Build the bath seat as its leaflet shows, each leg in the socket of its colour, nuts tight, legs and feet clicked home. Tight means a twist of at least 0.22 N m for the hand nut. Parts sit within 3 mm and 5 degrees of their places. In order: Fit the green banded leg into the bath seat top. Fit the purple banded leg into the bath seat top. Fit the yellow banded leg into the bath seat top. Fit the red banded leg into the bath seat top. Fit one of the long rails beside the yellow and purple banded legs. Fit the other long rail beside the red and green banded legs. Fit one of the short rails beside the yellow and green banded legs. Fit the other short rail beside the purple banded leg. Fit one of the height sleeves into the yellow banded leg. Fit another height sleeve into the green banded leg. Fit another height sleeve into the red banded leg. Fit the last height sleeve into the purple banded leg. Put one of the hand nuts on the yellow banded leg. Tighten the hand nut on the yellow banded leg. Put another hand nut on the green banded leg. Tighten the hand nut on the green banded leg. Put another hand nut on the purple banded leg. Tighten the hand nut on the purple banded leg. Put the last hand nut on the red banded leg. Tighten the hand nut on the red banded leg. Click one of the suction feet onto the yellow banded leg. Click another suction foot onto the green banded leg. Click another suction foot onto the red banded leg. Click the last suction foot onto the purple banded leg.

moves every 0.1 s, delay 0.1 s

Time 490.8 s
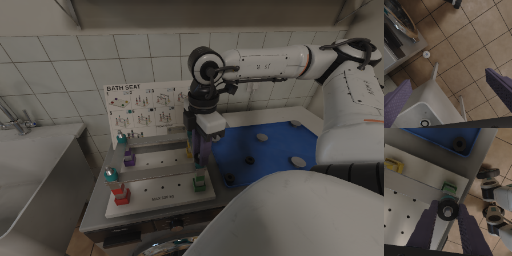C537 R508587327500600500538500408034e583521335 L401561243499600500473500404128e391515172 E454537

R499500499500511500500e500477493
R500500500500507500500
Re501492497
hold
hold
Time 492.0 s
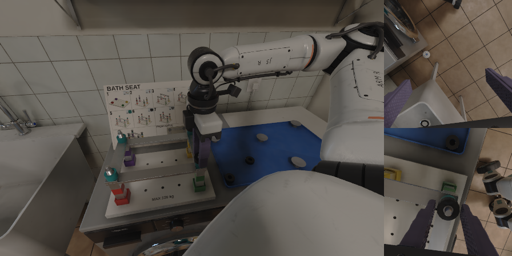C537 R508587327500600500528500404044e583514333 L401561243500600500473500404128e391515172 E454537

R501500499500476500500e501516505
R500500499500457500500e500524508
R500501501500450500500
R500500501500449500500
R500500500500448500500
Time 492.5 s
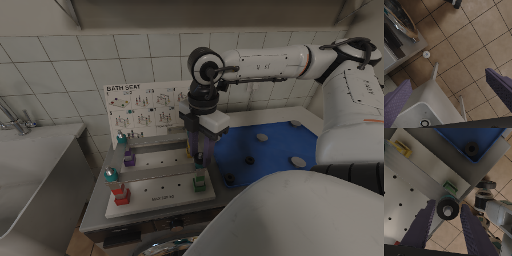C537 R508587327500600500579500439044e583521335 L401561243499600500473500404128e391515172 E454537

R500500500500448500500e501501500
R500500500500448500500
R500500500500448501500
R500500500500449501500
R500500500500449500500e500499500
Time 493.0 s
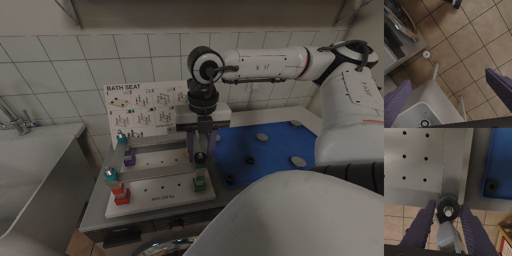C537 R508586327500600500595500532044e583523336 L401560243500600500473500404128e391515172 E454537

R500500500500448500500
R500500500500448500500
R500500500500448500500
R500500500500448500500e502499500
R500500500500449501500
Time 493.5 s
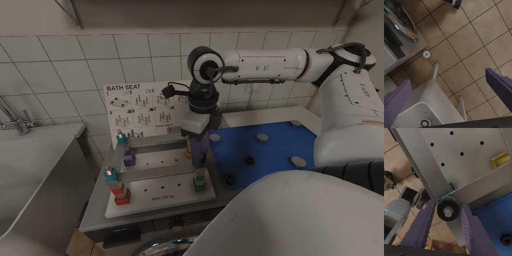C537 R508586327500600500526500597044e583523336 L401560243499600500473500404128e391515172 E454537

R500500500500449501500
R500500500500448500500
R500500500500448500500
R500500500500448500500e500499500
R500500500500448500500
